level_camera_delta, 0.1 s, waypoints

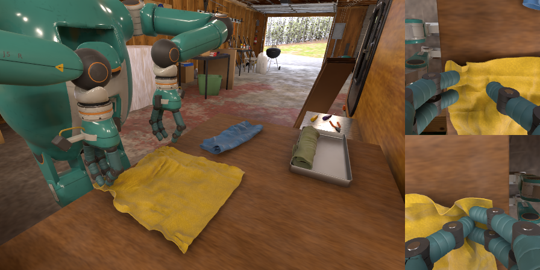R -202 293 399, -2 100 1, -84 -2 54, 0, tips 0 -6 145, 12 5 146, -12 1 145. L -95 277 598, 0 100 0, 85 0 -53, 28, tips 0 23 145, 12 -21 146, -12 -22 147. Base. Camera 1138, 1 41 91, 100 -3 0

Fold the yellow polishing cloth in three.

R500500500501500500501t500528482i500477487m500481489 L497506498500500500499t500500500i500501501m500501501 B500500500
